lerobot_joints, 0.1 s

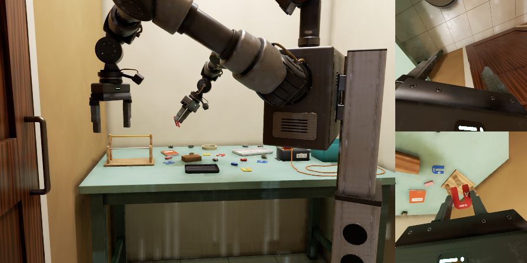R joints 110 -12 120 79 74 -13 -157, 708 -295 234, 51 32 -79, -11 94 31, 42. L joints 133 42 -130 102 -75 28 142, 512 374 294, 0 0 -100, 0 100 0, 110. Torso joints 737. Base. Camera -142 1065 416, 47 -87 -15, -88 -48 0
{"right_j1.pos": 110.1, "right_j2.pos": -11.7, "right_j3.pos": 120.2, "right_j4.pos": 78.6, "right_j5.pos": 73.6, "right_j6.pos": -12.8, "right_j7.pos": -157.0, "right_grip.pos": 38, "left_j1.pos": 132.9, "left_j2.pos": 42.2, "left_j3.pos": -130.2, "left_j4.pos": 102.0, "left_j5.pos": -75.2, "left_j6.pos": 27.9, "left_j7.pos": 142.4, "left_grip.pos": 100, "t1.pos": 736.9, "forward.pos": 0.0, "left.pos": 0.0, "turn_left.pos": 0.0}

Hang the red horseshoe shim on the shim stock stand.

{"right_j1.pos": 110.2, "right_j2.pos": -11.7, "right_j3.pos": 120.2, "right_j4.pos": 79.0, "right_j5.pos": 73.7, "right_j6.pos": -12.9, "right_j7.pos": -157.3, "right_grip.pos": 32, "left_j1.pos": 133.0, "left_j2.pos": 42.2, "left_j3.pos": -130.1, "left_j4.pos": 102.2, "left_j5.pos": -75.3, "left_j6.pos": 27.9, "left_j7.pos": 142.6, "left_grip.pos": 100, "t1.pos": 736.9, "forward.pos": 30.4, "left.pos": 1.5, "turn_left.pos": 6.2}
